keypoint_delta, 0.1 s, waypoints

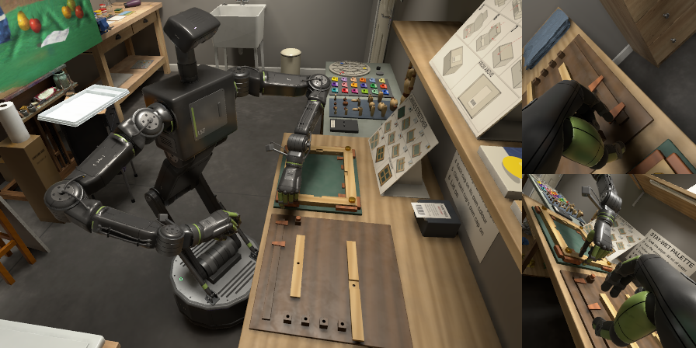R -120 774 716, 38 86 34, 65 -51 57, 36, tips 15 22 124, 24 72 125, 6 72 125, -10 40 66, -22 39 59. L 64 851 927, 0 100 1, 33 -1 94, 18, tips 15 -24 125, 15 -70 125, 6 -43 74, -10 -40 66, -22 -39 59. Base. Camera 926, -2 61 79, 100 3 0

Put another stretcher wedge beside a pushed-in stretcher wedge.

R500500500497502498503498503t500500500i500500500m500501500r500500500l500500500 L498510456496500495508500501t500500500i500499501m500500500l501500500 B500500500
